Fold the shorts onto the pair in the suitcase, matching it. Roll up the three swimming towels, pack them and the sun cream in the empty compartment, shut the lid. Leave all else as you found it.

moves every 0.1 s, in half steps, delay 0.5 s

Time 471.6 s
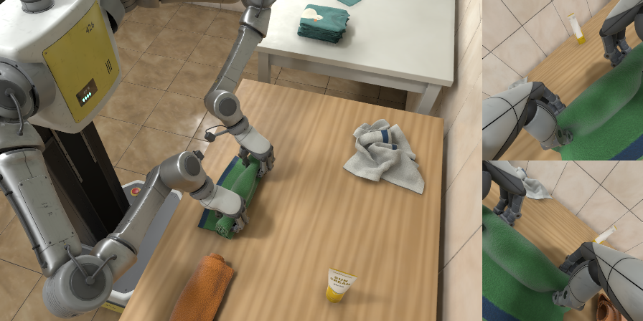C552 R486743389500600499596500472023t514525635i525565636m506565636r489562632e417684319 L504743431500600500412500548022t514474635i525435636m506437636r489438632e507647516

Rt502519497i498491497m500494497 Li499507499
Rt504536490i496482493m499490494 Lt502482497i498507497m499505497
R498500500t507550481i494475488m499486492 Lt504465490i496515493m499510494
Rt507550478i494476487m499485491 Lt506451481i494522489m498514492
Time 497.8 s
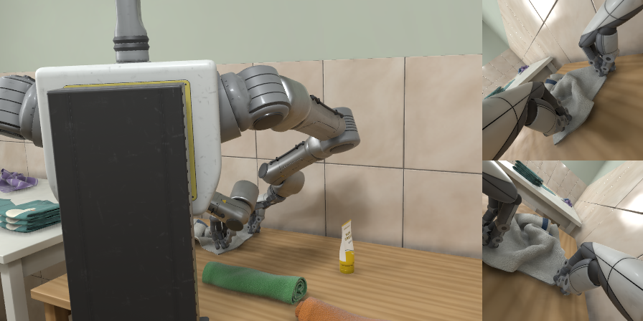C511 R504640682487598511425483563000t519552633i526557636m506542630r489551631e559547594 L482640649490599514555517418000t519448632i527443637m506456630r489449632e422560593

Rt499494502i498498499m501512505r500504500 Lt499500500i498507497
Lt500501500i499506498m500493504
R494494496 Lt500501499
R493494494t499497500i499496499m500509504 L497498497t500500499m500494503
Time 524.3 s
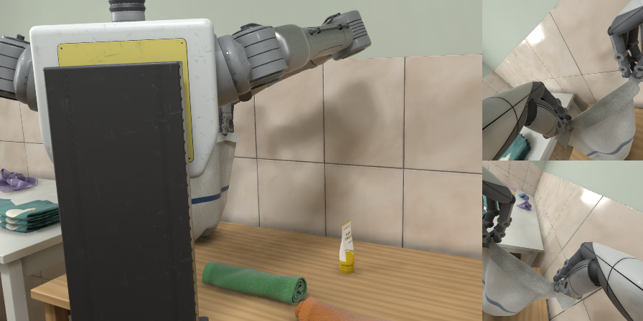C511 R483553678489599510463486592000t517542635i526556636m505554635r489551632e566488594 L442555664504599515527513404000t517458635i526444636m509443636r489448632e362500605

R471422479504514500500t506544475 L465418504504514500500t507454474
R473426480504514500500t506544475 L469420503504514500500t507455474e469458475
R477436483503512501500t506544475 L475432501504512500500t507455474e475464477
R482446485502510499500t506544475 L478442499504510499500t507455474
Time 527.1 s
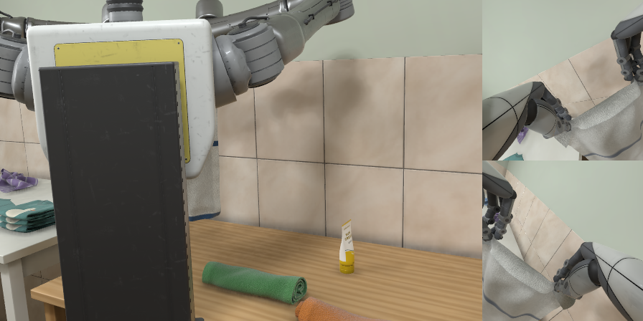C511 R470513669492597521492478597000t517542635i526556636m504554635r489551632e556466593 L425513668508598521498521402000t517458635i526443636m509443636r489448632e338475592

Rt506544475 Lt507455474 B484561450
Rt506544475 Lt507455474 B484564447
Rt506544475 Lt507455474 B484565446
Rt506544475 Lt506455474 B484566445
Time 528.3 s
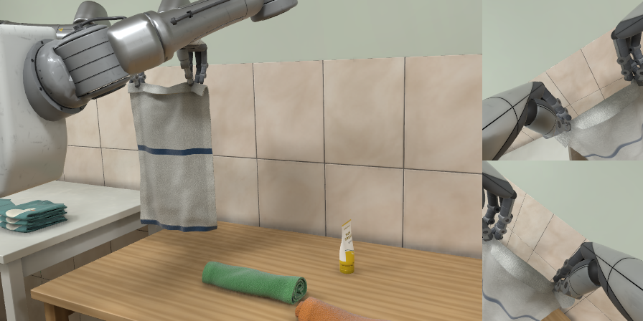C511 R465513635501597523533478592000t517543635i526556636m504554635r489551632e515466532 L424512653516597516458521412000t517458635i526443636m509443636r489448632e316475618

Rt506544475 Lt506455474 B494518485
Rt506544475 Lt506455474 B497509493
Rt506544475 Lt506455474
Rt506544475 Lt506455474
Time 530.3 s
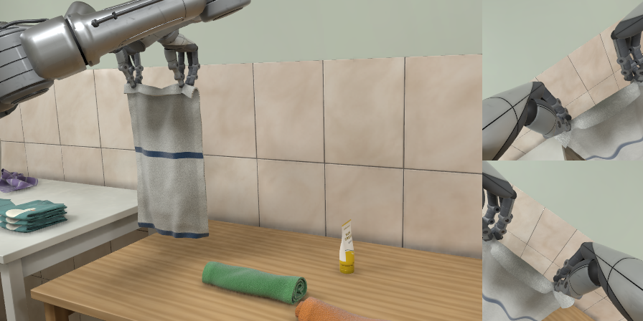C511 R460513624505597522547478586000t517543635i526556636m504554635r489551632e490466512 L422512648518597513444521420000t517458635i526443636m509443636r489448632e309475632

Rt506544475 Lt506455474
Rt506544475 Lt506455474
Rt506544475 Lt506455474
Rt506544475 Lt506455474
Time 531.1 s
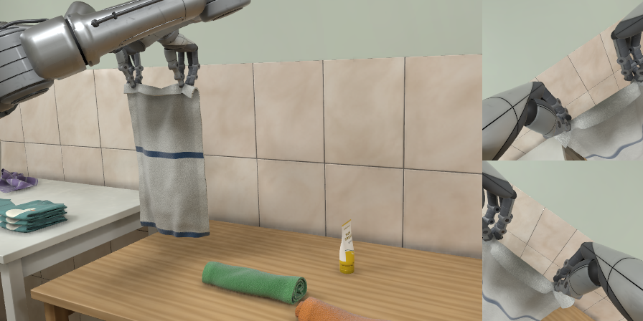C511 R460513624505597522547478586000t517543635i526556636m504554635r489551632e490466512 L422512648518597513444521420000t517458635i526443636m509443636r489448632e309475632

Rt506544475 Lt506455474
Rt506544475 Lt506455474
Rt506544475 Lt506455474
Rt506544475 Lt506455474
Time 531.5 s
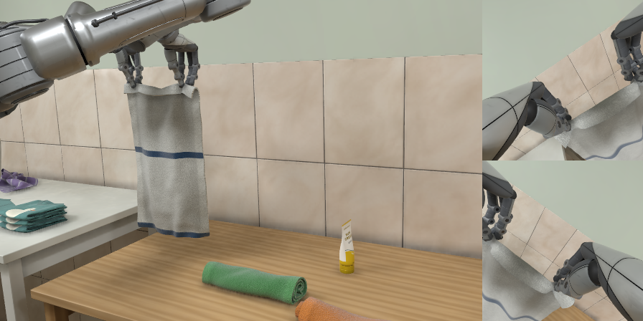C511 R460513624505597522547478586000t517543635i526556636m504554635r489551632e490466512 L422512648518597513444521420000t517458635i526443636m509443636r489448632e309475632

Rt506544475 Lt506455474
Rt506544475 Lt506455474
Rt506544475 Lt506455474
Rt506544475 Lt506455474
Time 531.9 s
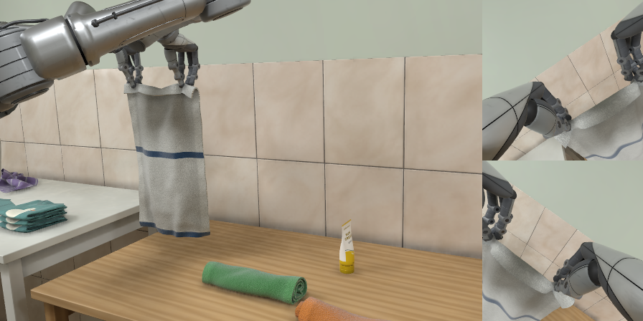C511 R460513624505597522547478586000t517543635i526556636m504554635r489551632e490466512 L422512648518597513444521420000t517458635i526443636m509443636r489448632e309475632

R502498506t506544475 L500498506t506455474
R507498519t506544475 L505498519t506455474
R513500534502500499500t506544475 L513500534502500499500t506455474
R518502549504500499500t506544475 L517502547503500497500t506455474
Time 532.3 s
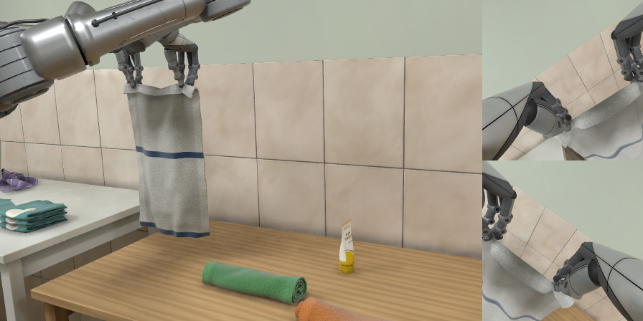C511 R460513624505597522547478586000t517543635i526556636m504554635r489551632e490466512 L422512648518597513444521420000t517458635i526443636m509443636r489448632e309475632

R523506562504500499500t506544475 L522508560503500497500t506455474
R526510571504500499500t506544475e481520552 L526510571506500498500t506455474e530518501
R528514571506500498500t506544475e479522553 L529514572506500498500t506455474e536516499
R531516567506500498500t506544475e478528551 L529516566505498496500t506455474
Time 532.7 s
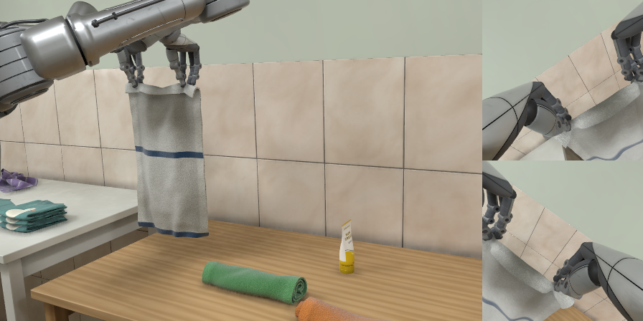C511 R461513627505597522547478586000t517543635i526556636m504554635r489551632e490466513 L423512651518597513444521420000t517458635i526443636m509443636r489448632e309475632

R531520561506500498500t506544475e479534548 L529522560505498496500t506455474
R530522557507500497500t506544475e481538546 L530524557505500496500t506455474
R531534555t506544475e478542549 L531534555505500496500t506455474
R533550554t506544475e474546550 L532550552t506455474
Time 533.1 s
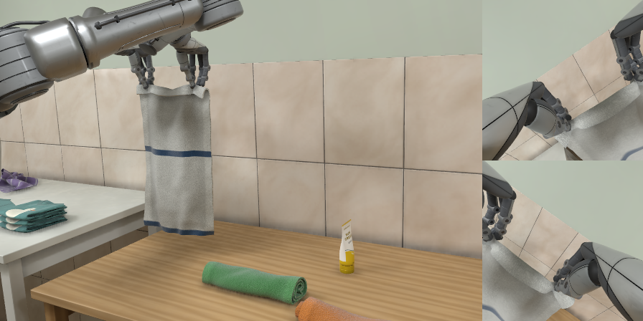C511 R467515642505597524546476585000t517543635i526556636m504554635r489551632e487470522 L429515666519597515445524420000t517458635i526443636m509443636r489448632e314478633

R521560535t506544475 L520562531502500499500t506455474
R504566505500502500500t506544475 L501566502500500500500t506455474
R486564475t506544475 L484562474500500500500t506455474
R475560456500500500500t506544475 L473560455498500501500t506455474
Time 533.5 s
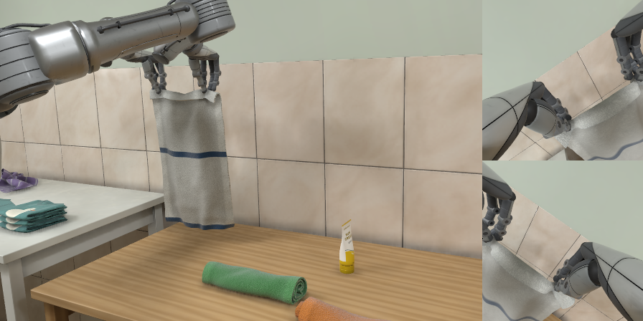C511 R473519654506596527546473585000t517543635i526556636m504554635r489551632e482475532 L435519678521596517445526420000t517458635i526443636m509443636r489448632e322483633

R470560447498500501500t506544475e517530483 L468560448t506455474
R469562450497500503500t506544475 L470560449496500501500t506455474
R471562451495500504500t506544475 L469562452495500504500t506455474e482528504
R471560451t506544475 L471560451495502504500t506455474e482524503
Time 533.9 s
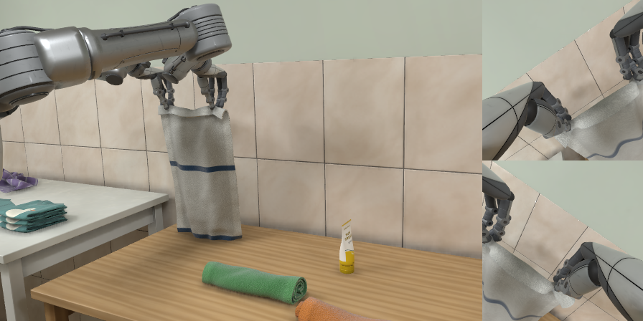C511 R478532663506596527546474585000t517543635i526556636m504554635r489551632e480484538 L440533686521596518446527420000t517458635i526443636m509443636r489448632e327491633

R470558449494500502500t506544475 L470558449t506455474e479530501
R466556449494498502500t506544475 L468554448496500501500t506455474
R465556447494498502500t506544475 L467554446495500504500t506455474
R467554446t506544475 L467554446495502504500t506455474
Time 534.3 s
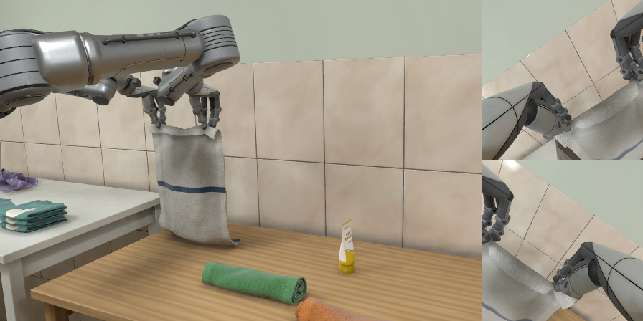C511 R471547651506597526546475585000t517543635i526556636m504554635r489551632e485491532 L433548674520597516446525420000t517458635i526443636m509443636r489448632e320500634

R469554445497500503500t506544475e508530486 L467554446t506455474
R467556446495500504500t506544475 L467556446497500503500t506455474
R465554447494500502500t506544475 L467554446495500504500t506455474e488530496
R467554446494500502500t506544475 L467554446t506455474e485530495
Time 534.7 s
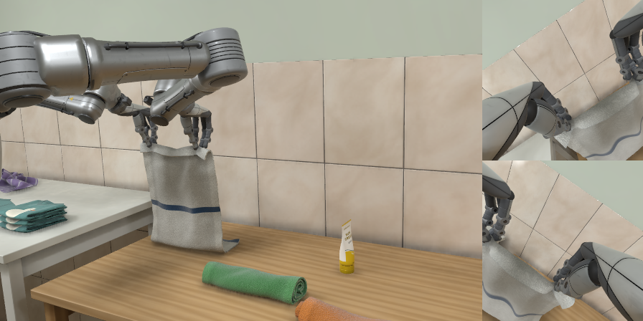C511 R465559642504597523546478586000t517543635i526556636m504554635r489551632e488498528 L427559665519597514445522419000t517458635i526443636m509443636r489448632e314506635

R467554446t506544475 L468554448497502503500t506455474
R467554446496500501500t506544475 L468554448495502504500t506455474
R468556448495500504500t506544475 L469554445495500504500t506455474
R469556450493500505500t506544475e499534492 L468556448495500504500t506455474e490534491
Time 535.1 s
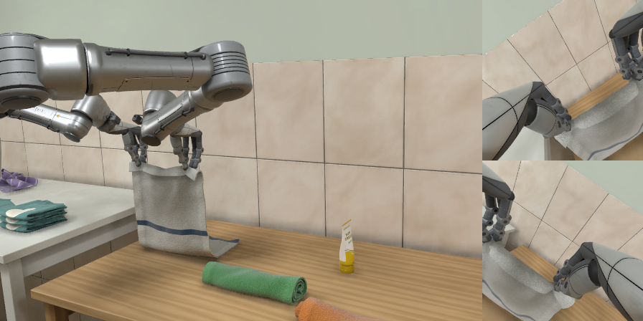C511 R457573629502598520547481587000t517543635i526556636m504554635r489551632e491505523 L419573652516598511444519419000t517458635i526443636m509443636r489448632e309514634

R468556448493498503500t506544475e497532493 L469556450493500505500t506455474e490532491
R466556449493498503500t506544475e497534491 L469556450493502505500t506455474e490534491
R466558449493500505500t506544475e495538491 L468556448493502505500t506455474e491536488
R469556450493500505500t506544475 L470556447491500505500t507455474e491536488
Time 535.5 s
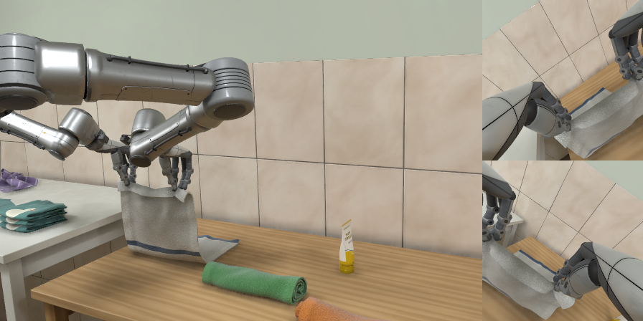C511 R450585617501599517547484587000t517543635i526556636m504554635r489551632e492513519 L412586640514599508444515419000t517458635i526443636m509443636r489448632e304521633

R470554449491500503500t506544475 L470556447491500505500t507455474e493536486
R470556447491500503500t506544475 L469556450493502505500t507455474e492538484
R468556448493498505500t506544475 L469554450493502505500t507455474e492538484
R466556449493498505500t506544475 L468554448493500505500t507455474e492538484
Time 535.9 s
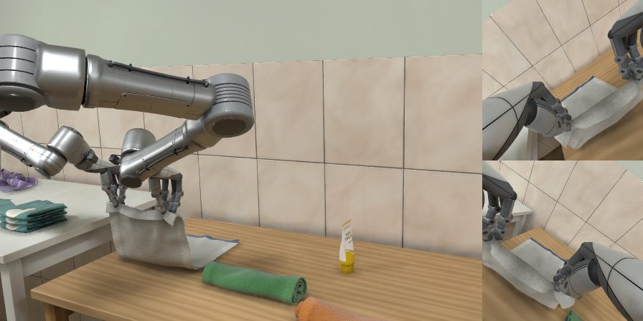C511 R443598606498599512546490588000t517543635i526556636m504554635r489551632e491521517 L405599629511599504443510419000t517458635i526443636m509443636r489448632e302529630

R468554448493500503500t506544475 L467554446493500505500t507455474e493536481
R468552448493500503500t506544475 L467554446493502505500t507455474e493534481
R467552446493500505500t506544475 L467552446493502505500t507455474e492536479
R467552446491500505500t506544475 L467550446492500507500t507455474e492536479
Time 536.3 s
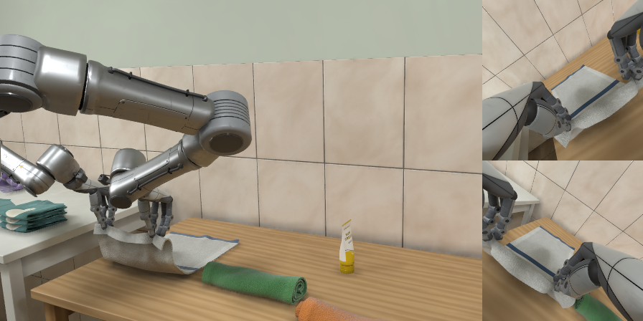C511 R436611594495600506547497588000t517543635i526556636m504554635r489551632e490529514 L398611617508600498442503418000t517458635i526444636m509443636r489448632e299537627

R469546450489498506500t506544475 L471544451490500508500t507455474e496528482
R473536457489498504500t506544475 L476538458491502505500t507454474e498520488
R479528467491500503500t506544475 L479528467493502505500t507454474
R485520476493500505500t506544475 L484520474493500505500t507454474
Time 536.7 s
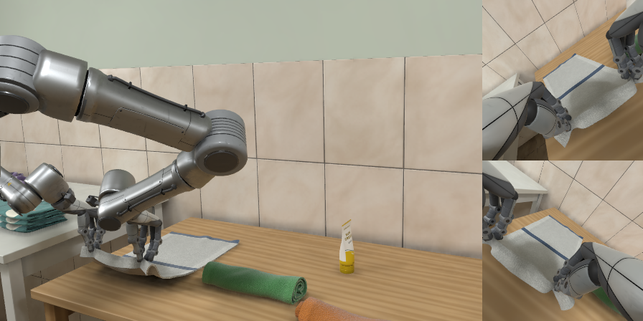C511 R429623583493600501546503589000t517543635i526556636m504554635r489551632e488538511 L391624606504600493442497419000t517458635i526444636m509443636r489448632e297546623

R490510485t506544475 L490510485t507454474
Rt506544475 L495502493t507454474
R499500496t506544475 Lt507454474
Rt506544475 Lt507454474
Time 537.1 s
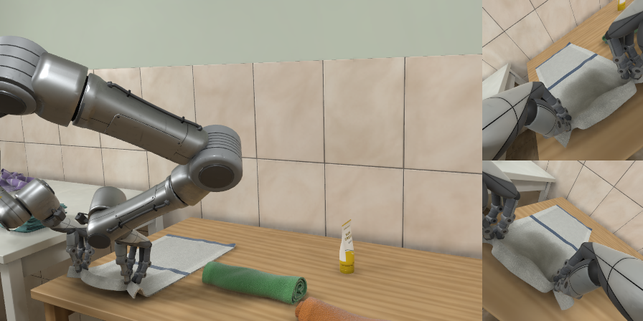C511 R423633572489599493545511589000t517543635i526556636m504554635r489551632e485545508 L385633595500599487442489420000t517458635i526444636m509443636r489448632e295552619

Rt506544475 Lt507454474
Rt506544475 Lt507454474
Rt506544475 Lt507454474
R500498500t506544475 L500500500t507454474
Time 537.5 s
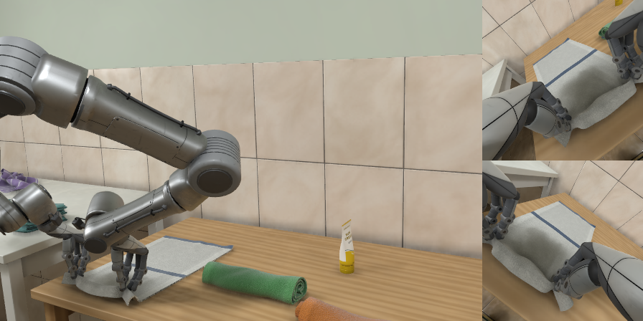C511 R421635570487599491545514588000t517543635i526556636m504554635r489551632e485548507 L383635593498599485442487420000t517458635i526444636m509443636r489448632e294554618

Rt506544475 Lt507454474
Rt506544475 L500498500t507454474
Rt506544475 Lt507454474
Rt506544475 L499498498t507454474
R499498498t506544475 L499498498t507454474
R500494500494500502500t506544475 L500494500495502504500t507454474
R503492501489498504500t506544475 L501492502490502508500t507454474
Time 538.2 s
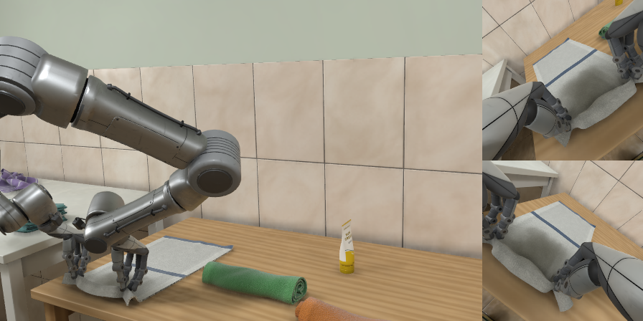C511 R421635570487599491545514588000t517543635i526556636m504554635r489551632e485548507 L384635593498599485442487420000t517458635i526444636m509443636r489448632e294554618

R503488503486498507500t506544475 L501488504486502509500t507454474
R502486506480498510500t506544475 L504488505481502513500t507454474
R503490509473500514500t506544475 L507490508477500517500t507454474e533458526
R507494514470500516500t506544475 L509494512473500521500t507454474e540454528
R511498519470500516500t506544475 L511498519472500521500t507454474e543456524
R515500524468502516500t506544475 L515500524469498520500t507454474e546460519
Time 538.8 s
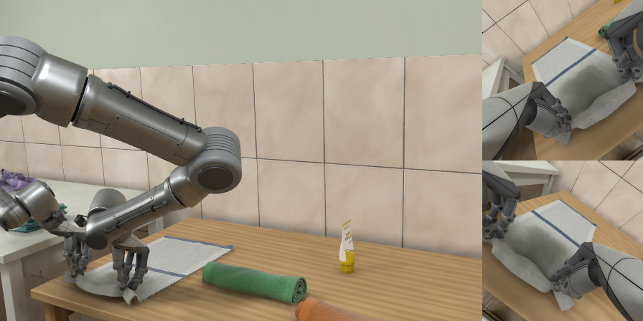C511 R421635570486598487544518588000t517543635i526556636m504554635r489551632e485546508 L384634593495598481442482421000t517458635i526444636m509443636r489448632e295552619

R519502527468502518500t506544475 L517502528469498520500t507454474e551464515
R517506528470502517500t506544475 L517504528471498519500t507454474e555474510
R515510524475504514500t506543475 L515510524476498515500t507454474e552488502
R512512521479504512500t506543475 L512514521481498513500t507454474
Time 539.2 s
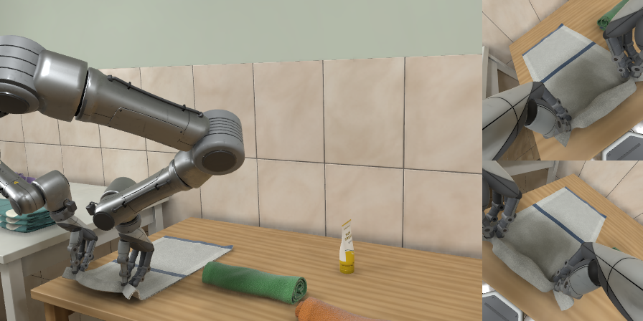C511 R422633571476592469541538583000t517543635i526556636m504554635r489551632e486537515 L384633595483592465445462426000t517458635i526444636m509443636r489448632e301544624

R510512515484502508500t506543475 L508512516486498509500t507454474
R505510509489500506500t506543475e479506525 L506508511489498506500t507454474
R503504503t506543475 L501504504t507454474
Rt506543475 Lt507454474
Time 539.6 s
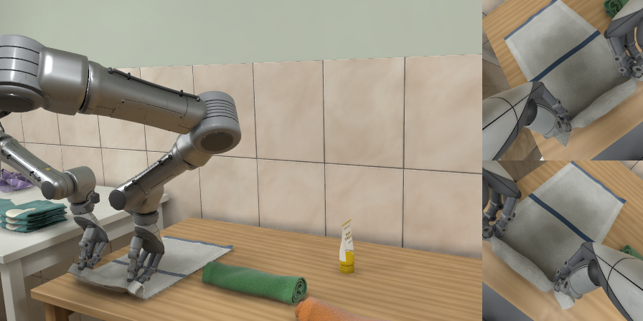C511 R426634577464578449535562570000t517543635i526556636m504554635r489551632e484530526 L388634600471578445454438437000t517458635i526444636m509443636r489448632e311537628

Rt506543475 L499498498t507454474
Rt506543475 Lt507454474
Rt506543475 Lt507454474
Rt506543475 Lt507454474
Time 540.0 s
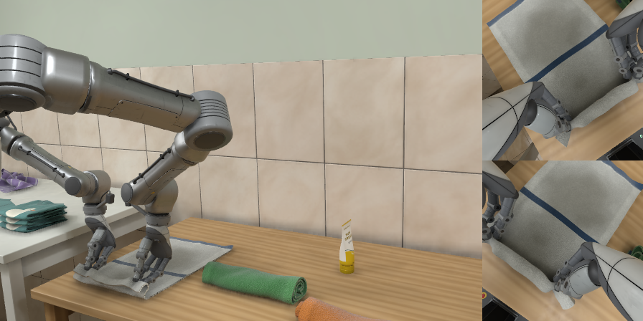C511 R428636580458568440531573561000t517543635i526556636m504554635r489551632e479530532 L390636604466568435460427445000t517458635i526444636m509443636r489448632e318537627

R501498502t506543475 L501498502t507454474
R505498507t506543475 L505498507t507454474
R507498514t506543475 L509498514t507454474
R511498517t506543475 L511498517t507454474
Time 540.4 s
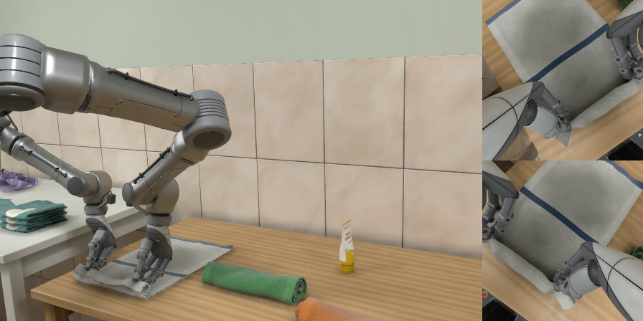C511 R428636580458568440531573561000t517543635i526556636m504554635r489551632e479530533 L390636604466568435460427445000t517458635i526444636m509443636r489448632e319537627

R511498519t506543475 L511498519t507454474
R510498520t506543475 L511500517t507454474
R508498516t506543475 L507500514t507454474
R507498508t506543475 L506498511t507454474
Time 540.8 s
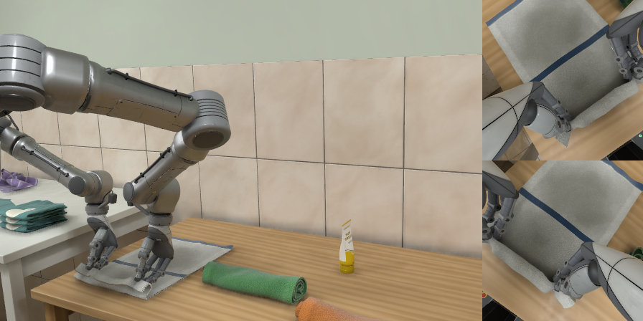C511 R429636582458568440531573561000t517543635i526556636m504554635r489551632e479530533 L391636605466568435460427445000t517458635i526444636m509443636r489448632e319537627

R503498503t506543475 Lt507454474
Rt506543475 Lt507454474
Rt506543475 Lt507454474
Rt506543475 Lt507454474
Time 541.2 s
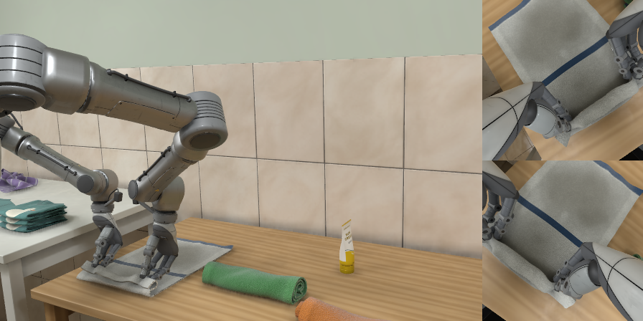C511 R431636587458568440531573561000t517543635i526556636m504554635r489551632e477530535 L394636609466568435460427445000t517458635i526444636m509443636r489448632e322537626

Rt506543476 Lt506455475m496514493
R500498500502502499500t504531484i495483492m501495496r500505500 L500496500t504466483i496516492m497508495r500495500
R503496501t500507495i498501498m502508499r500516501 L501496502502500499500t500492495i498498498m499495499r499486500
R502494499501500497500t498489499i499514500m502514500r500518500 L501496502504500499500t498510499i498486500m501486500r500483500
R501494502503500497500t498485500i500515499m501516501r500511499 L501494502504500499500t498515500i497482501m500485501r500488500
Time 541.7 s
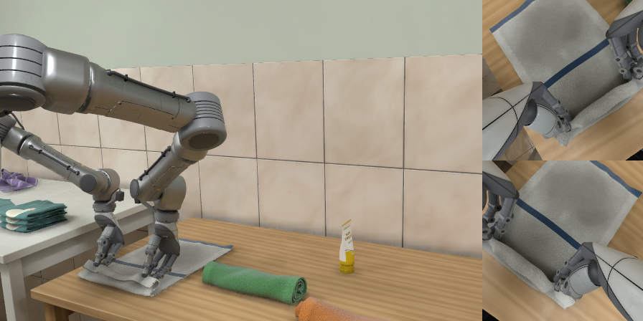C511 R432636588458568440531573561000t517543635i526556636m504554635r489551632e476530535 L394636611466568435460427445000t517458635i526444636m509443636r489448632e323537626

Rt497482502i499514499m501513502r500508499 L501494502504500499500t497517501i498486499m500487500r500491500
R501496502504500499500t499492501i500506500m500505501 L503494501503500497500t499508500i499495499m500495500
R501494502504500499500t500499500i500501500r500503500 L503496501503500497500t500501500i500501499m500500499
R503492501504500499500i500498500m500499500 L501494502m500502500
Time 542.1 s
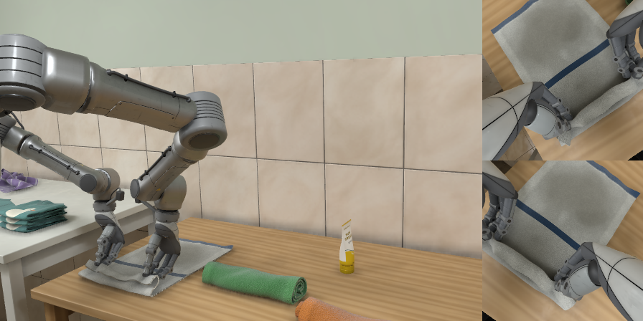C511 R432636588458569441531572561000t517544634i525558636m505557634r489557632e477530535 L395636611466569435460428444000t517457634i528444636m506442635r489443632e323537626

R505488507505500496500 L503488507504498499500
R507482514505500496500i500499500 L509480514507498497500
R509474518507502495500 L511474517509500495500
R510470515511502494500e507476502 L510470515511500494500
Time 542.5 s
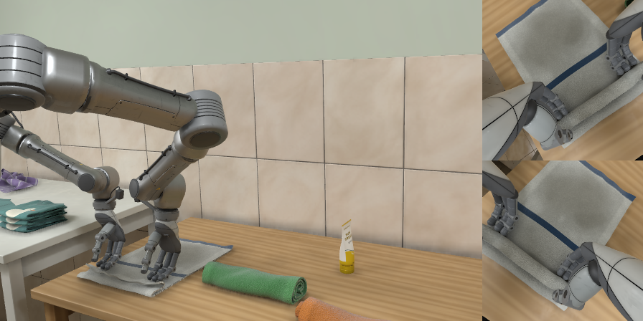C511 R433636589459571443533570563029t515528634i525574635m507573636r489572631e477529535 L395635612468571437458430442029t515472634i524427635m506427635r489428632e322537626

R507472506517500487500 L503472509518500491500
R500476496523500481500 L499476496526500488500e480484510
R496480489525500480500 L494480489529498487500
R496480484525502480500 L493482486529498487500
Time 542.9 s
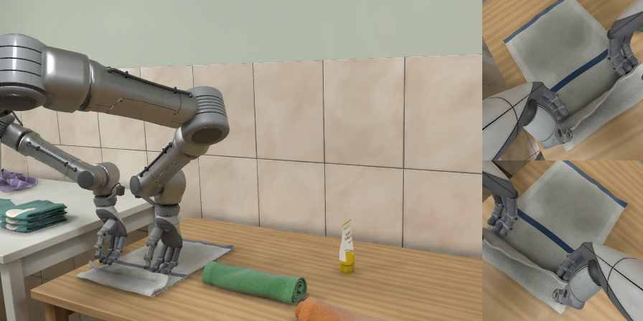C511 R434633591460573445534568565026t515529634i525572635m507572635r489572631e478528535 L397633614469573439458432440026t515471634i525428635m506428635r489428632e322535627

R495486481525502480500 L491486482527498488500
R492490478523500481500 L490488478527498488500
R493492475522500483500 L488492479526500488500
R490496474519502487500e507518478 L488496479520500490500
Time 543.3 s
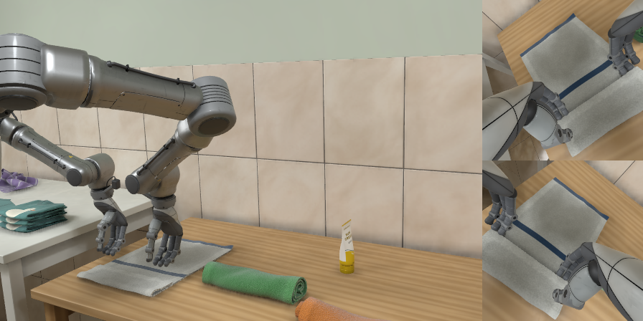C511 R436628593469585457542553574026t515529634i525572635m507572635r489572631e481522533 L398628617475585453453447429026t515471634i525428635m506428635r489427632e318531629

R492498478513502489500e502514489 L490500478515500494500
R494500483508500493500 L491500482511500496500
R497500491
hold
